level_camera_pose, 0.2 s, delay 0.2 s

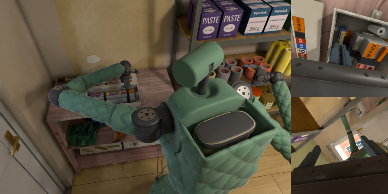R 616 868 1057, -99 -5 13, -10 92 -37, 110. L -162 1092 1196, 1 100 4, 15 3 -99, 7. Base. Camera 1139, -2 71 71, 100 2 0
R654717514401495513490592463110 L460773549501600504515503401007 B500500500

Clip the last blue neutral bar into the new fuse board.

L460778549500600500515500401000
